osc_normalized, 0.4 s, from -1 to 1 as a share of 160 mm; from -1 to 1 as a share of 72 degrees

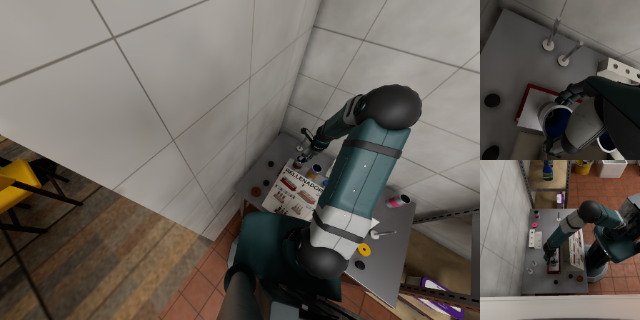R 507 -25 179, -39 44 -81, 55 -59 -59, 62, tips 9 11 124, 26 87 126, 8 89 125. Base. Camera 4 189 931, 49 12 -86, 24 -97 0

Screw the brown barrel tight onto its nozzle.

[-0.005, -0.003, -0.001, -0.003, 0.001, -0.295, 0.07, 0.033, 0.005, -0.003, -0.006, -0.003, 0.001, 0.000, 0.000, 0.000, 0.001, 0.000, -0.001]
